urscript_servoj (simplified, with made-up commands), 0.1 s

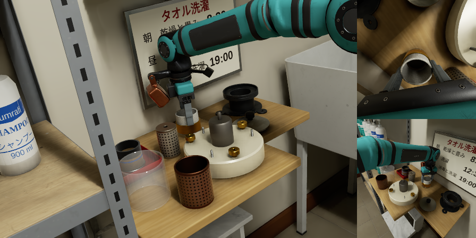R joints -1 25 79 0 75 -60, 903 15 56, 0 0 -100, -87 49 0, 68. Camera 59 667 518, 74 -54 -40, -64 -75 -16
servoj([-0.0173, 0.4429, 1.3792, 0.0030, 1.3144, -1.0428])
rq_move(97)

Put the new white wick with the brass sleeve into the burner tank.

servoj([-0.0219, 0.4070, 1.3760, 0.0029, 1.3542, -0.9510])
rq_move(123)
